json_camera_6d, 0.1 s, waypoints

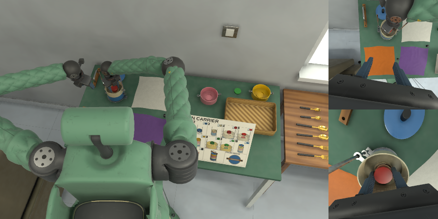R -332 -142 1952, 4 51 86, 78 -55 29, 46. L -428 -136 1644, 14 30 94, 92 32 -24, 56. Base. Camera 1672, -5 -51 -86
{"right": {"position": [-0.332, -0.142, 1.952], "rotation": [-0.622, -0.659, 0.424, 0.782, -0.552, 0.289], "gripper": 0.046}, "left": {"position": [-0.428, -0.136, 1.644], "rotation": [0.370, -0.900, 0.229, 0.918, 0.318, -0.236], "gripper": 0.056}, "base": [0.000, 0.000, 0.000]}

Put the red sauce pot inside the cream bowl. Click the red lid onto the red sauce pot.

{"right": {"position": [-0.333, -0.143, 1.954], "rotation": [-0.622, -0.659, 0.423, 0.782, -0.553, 0.289], "gripper": 0.043}, "left": {"position": [-0.428, -0.136, 1.644], "rotation": [0.370, -0.900, 0.230, 0.919, 0.318, -0.233], "gripper": 0.056}, "base": [0.000, 0.000, 0.000]}
